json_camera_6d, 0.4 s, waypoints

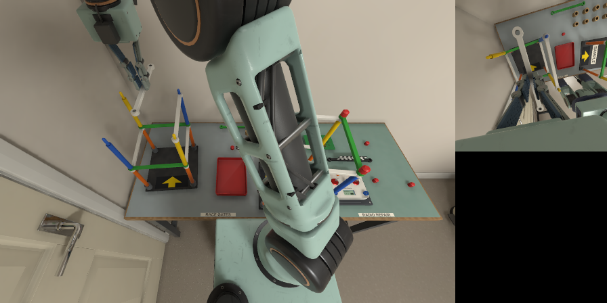R -243 -196 518, 1 54 84, 100 -2 0, 11. Base. Head 0 57. Camera 807, 0 -54 -84
{"arm": {"position": [-0.243, -0.196, 0.518], "rotation": [-0.018, -0.841, 0.541, 1.000, -0.019, 0.004], "gripper": 0.011}, "base": [0.000, 0.000, 0.000], "head": [-0.002, 1.002]}

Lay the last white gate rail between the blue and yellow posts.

{"arm": {"position": [-0.360, -0.149, 0.542], "rotation": [-0.070, -0.839, 0.539, 0.998, -0.058, 0.039], "gripper": 0.000}, "base": [0.000, 0.000, 0.000], "head": [-0.003, 1.000]}
